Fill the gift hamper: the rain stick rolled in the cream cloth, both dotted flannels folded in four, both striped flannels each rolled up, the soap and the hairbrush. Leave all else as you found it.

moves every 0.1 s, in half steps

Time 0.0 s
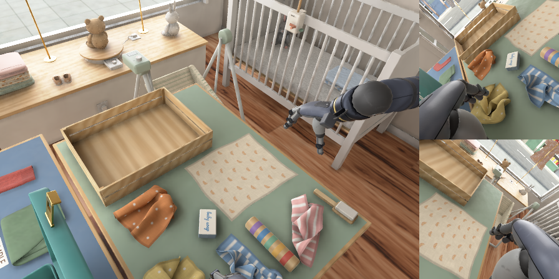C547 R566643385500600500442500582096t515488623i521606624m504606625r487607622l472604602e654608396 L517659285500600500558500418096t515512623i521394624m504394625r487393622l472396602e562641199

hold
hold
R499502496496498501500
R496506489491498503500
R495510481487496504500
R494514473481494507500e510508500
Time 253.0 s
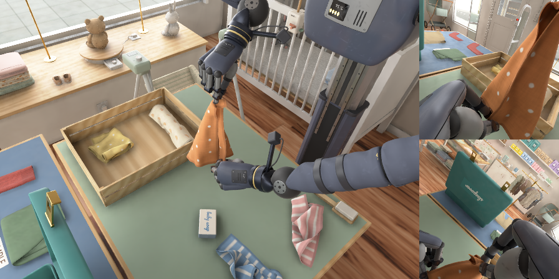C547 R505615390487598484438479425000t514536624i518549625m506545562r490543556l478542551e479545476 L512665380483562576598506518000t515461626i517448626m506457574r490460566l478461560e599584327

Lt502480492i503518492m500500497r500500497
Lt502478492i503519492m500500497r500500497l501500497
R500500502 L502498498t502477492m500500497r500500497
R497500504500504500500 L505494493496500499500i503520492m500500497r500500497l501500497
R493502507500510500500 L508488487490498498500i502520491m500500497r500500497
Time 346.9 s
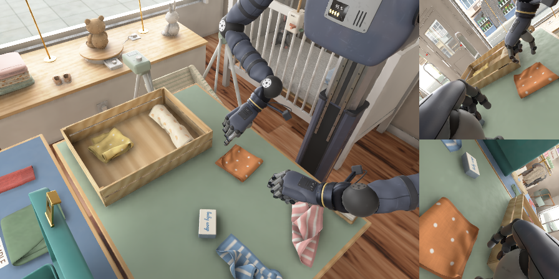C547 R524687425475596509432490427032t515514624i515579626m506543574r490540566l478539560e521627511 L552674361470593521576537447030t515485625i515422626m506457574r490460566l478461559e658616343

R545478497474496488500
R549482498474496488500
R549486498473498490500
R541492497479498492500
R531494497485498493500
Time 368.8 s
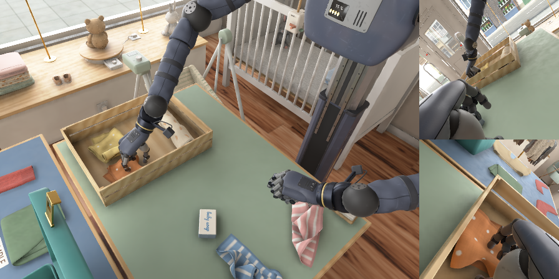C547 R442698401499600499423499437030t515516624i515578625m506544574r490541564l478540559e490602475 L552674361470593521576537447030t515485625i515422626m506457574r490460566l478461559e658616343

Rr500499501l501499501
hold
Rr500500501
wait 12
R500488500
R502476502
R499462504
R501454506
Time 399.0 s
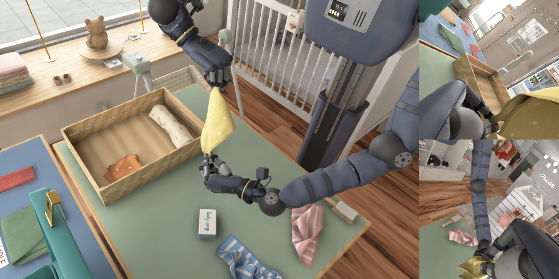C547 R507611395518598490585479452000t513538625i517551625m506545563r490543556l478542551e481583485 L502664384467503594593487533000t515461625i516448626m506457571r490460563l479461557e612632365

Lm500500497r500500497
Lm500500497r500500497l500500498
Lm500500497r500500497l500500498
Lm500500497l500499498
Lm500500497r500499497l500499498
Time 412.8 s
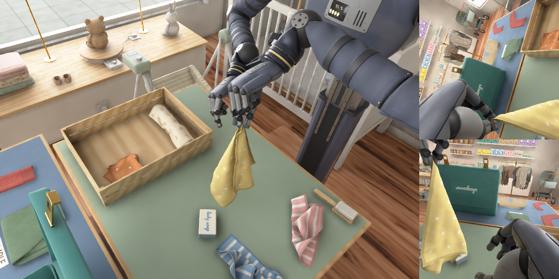C547 R515648404511579440416475451023t515520624i515573625m506543574r490541566l479539560e528622526 L520612365500591459599506515000t514459625i516447626m506455563r490457556l478459551e595575326

hold
hold
hold
hold
hold
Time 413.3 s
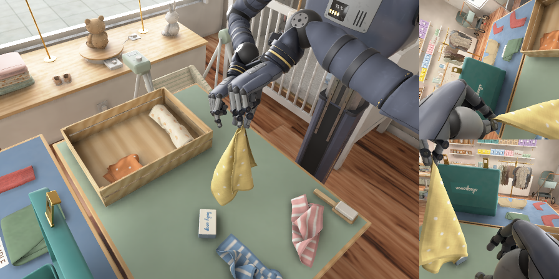C547 R515648404511579440416475451023t515520624i515573625m506543574r490541566l479539560e528622526 L520612365500591459599506515000t514459625i516447626m506455563r490457556l478459551e595575326

hold
hold
hold
R502500498498504500500t500504500i500497500 L500500500500498500500
R502502498496506499500t500503500 L498500500500494500500
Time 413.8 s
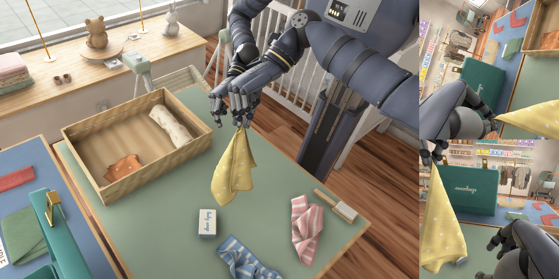C547 R515648404510578439416474453021t515522624i515572625m506543574r490541566l479539560e529623526 L519612365501591459599506516000t514459625i516447626m506455563r490457556l478459551e594575326

R507504497492510497500t500509499i501492499m500500498r500500498l500500498 L498500500500490500500
R507504495490514496500t500501500i500499500m500501500r500499500l501500500 L498498502500486500500
R509506495490516496500t500507499i501493499m500500499r500500499l500500499 L498498502500484500500
R509506495490518496500t500498501i500501501m500500501r500500501l500500501 L498500502500482502500
R509506495488518496500t500498500 L496500501500482500500
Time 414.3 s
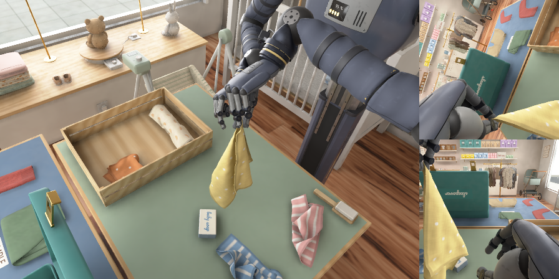C547 R517649402504572431409474467013t515527624i516567625m506543574r490540565l479539559e542628524 L519612366506591459595507529000t514459625i516447626m506455563r490457556l478459551e590576329

R509506493488518496500 L496500499500482500500
R509506493488518496500 L496498499500482500500e480494513
R511506494488518496500 L496500499500482500500
R511506494488518496500e568512481 L496500501498482500500
R509506493488518496500e569510477 L498500502498480500500e480490513
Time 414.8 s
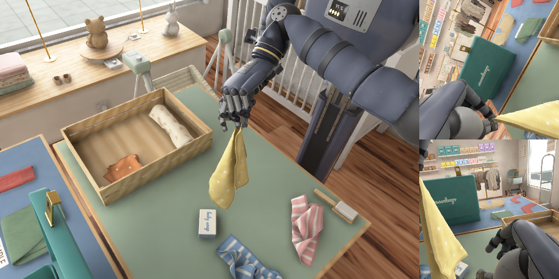C547 R519651400495565424404475485017t515524624i515569626m506543574r490540566l479539560e560633520 L518612366513591461589506545000t514459625i516448626m506455563r490457556l478459551e585576332

R509506493488520496500e571508475 L498500502500482500500e480482511
R509506493488520496500e569504473 L496500499500482500500
R511506494488518496500e555502477 L496498499500482500500e482486511
R511506494488518496500e535502482 L498500500500482500500e482482511
R509506493488518496500e523504484 L496500501500482500500
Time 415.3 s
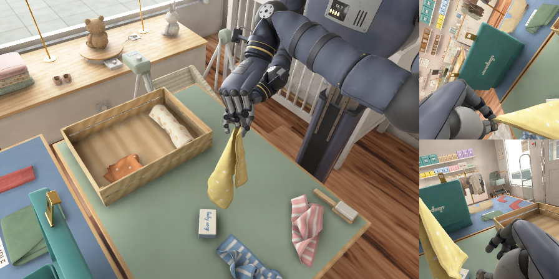C547 R521652399484557419403478504017t515524624i515569626m506543574r490540566l479539560e575634514 L518612366519591463580507559000t513459625i516448626m506455563r490457556l478459551e580572335

R509504493488518496500e515504482 L496498501500482500500e484486514
R509504493488518496500e509504483 L496500499500482500500
R510504491487518496500e501506484 L496498499500482500500e484484514
R510506491487518496500e497508483 L496500499500482500500e484476514
R510506491488518496500e495508483 L496500499500482500500e484468514
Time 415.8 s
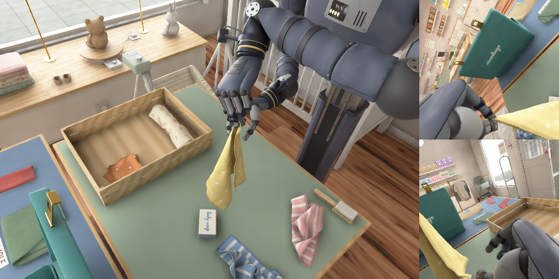C547 R523653396472548417404483523017t515524624i515569626m506543574r490540566l479539560e577636510 L517612366525591467569507572000t513459625i516448626m506455563r490457556l478459551e576568339

R511506494488518496500e491508480 L496500501500482500500e484470514
R509506493488518496500e491508480 L496498501500482500500e486472514
R509506493490516496500e502506478 L496498499500482500500e486476512
R507504493492514497500 L498500498500484500500i504521491e488480512
R507504493492512497500 L500500500500488500500
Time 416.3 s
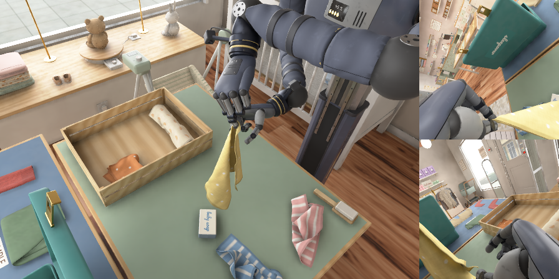C547 R525654395462542418408489537017t515524624i515569626m506543574r490540566l479539560e577638504 L516612366530591471558507581000t513459625i516448626m506455563r490457556l478459551e572561342

R505502497494508497500 L500500500500492500500e495488505
R504500499
hold
L500500502
hold
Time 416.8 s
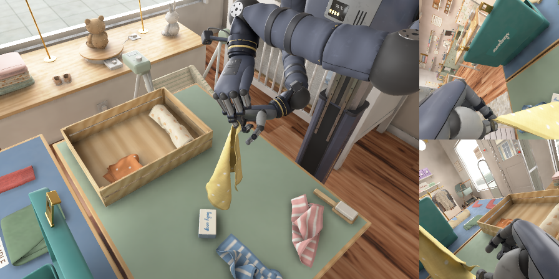C547 R525654394459541418409491541017t515524624i515569626m506543574r490540566l479539560e579637502 L516612366531591472555507583000t513460625i517448626m506455563r490457556l478459551e571559343

hold
hold
hold
hold
hold
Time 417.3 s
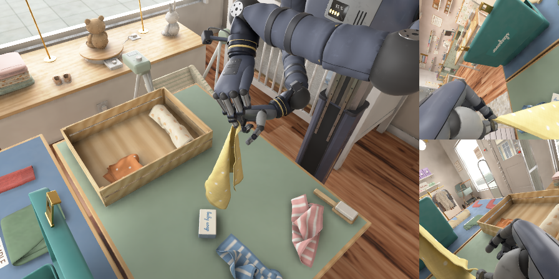C547 R525654394460541418409491540017t515524624i515569626m506543574r490540566l479539560e579637502 L516612366531591472555507583000t513460625i517448626m506455563r490457556l478459551e571559343

hold
hold
L500500500
hold
hold
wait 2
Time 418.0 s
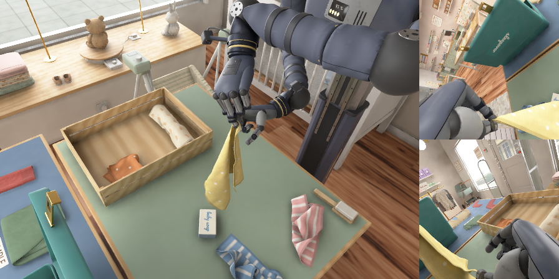C547 R525654394460541418409491540017t515524624i515569626m506543574r490540566l479539560e579637502 L516612366531591472555507583000t513460625i517448626m506455563r490457556l478459551e571559343

hold
hold
hold
hold
hold
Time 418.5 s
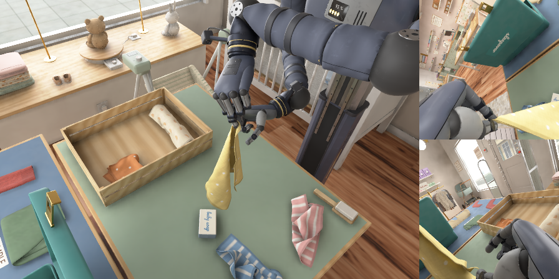C547 R525654394460541418409491540017t515524624i515569626m506543574r490540566l479539560e579637502 L516612366531591472555507583000t513460625i517448626m506455563r490457556l478459551e571559343

hold
hold
hold
hold
hold
R500502500
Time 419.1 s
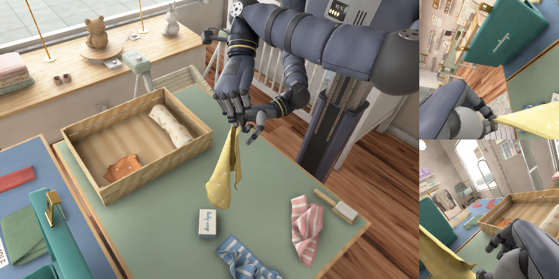C547 R525654394460541418409491540017t515524624i515569626m506543574r490540566l479539560e579637502 L516612366531591472555507583000t513460625i517448626m506455563r490457556l478459551e571559343

R499504496
R495504491
R492506487
R491510482
R489512478
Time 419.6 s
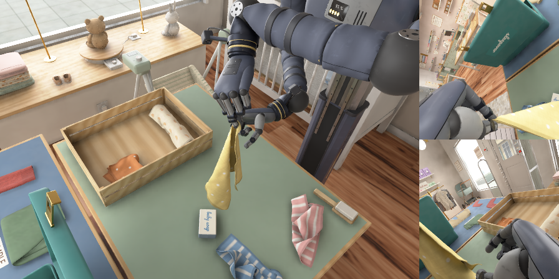C547 R524656392460541418409491540017t515524624i515569626m506543574r490540566l479539560e578638500 L516612366531591472555507583000t513460625i517448626m506455563r490457556l478459551e571559343

R487512478
R487514478
R490514476
R489512478
R491510480
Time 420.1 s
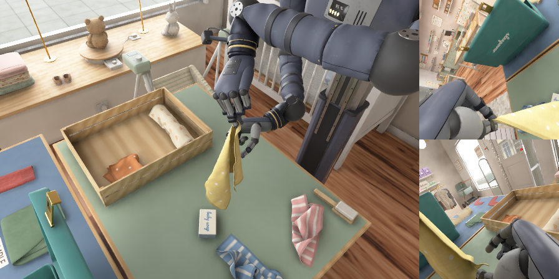C547 R521659386459541418409491541017t515524624i515569626m506543574r490540566l479539560e576640493 L516612366531591472555507583000t513460625i517448626m506455563r490457556l478459551e571559343

R492510485
R494506489
hold
hold
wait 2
Rt500504500i500495499
